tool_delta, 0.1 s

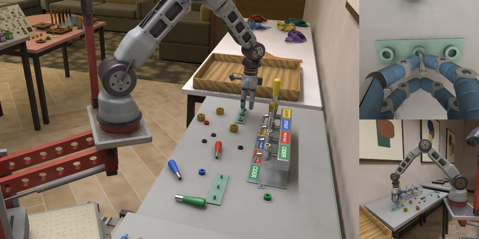R 312 644 1440, 1 100 0, 29 0 96, 2, tips 18 -6 147, 18 12 147, -18 7 146, -18 -4 146. Base. Camera 700, 1 45 89, 100 -2 0

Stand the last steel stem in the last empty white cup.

R500500493500500500498t500512495i500480491m500485493r500516492
